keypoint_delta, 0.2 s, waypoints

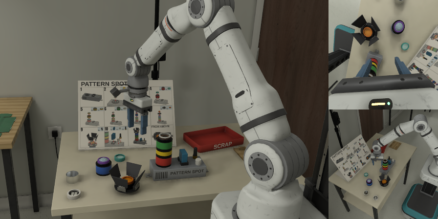R -80 479 1123, 0 100 1, -64 -1 77, 66. Base. Camera 666, 1 34 94, 100 -4 0

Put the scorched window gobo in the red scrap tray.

R539487500462500481536501517
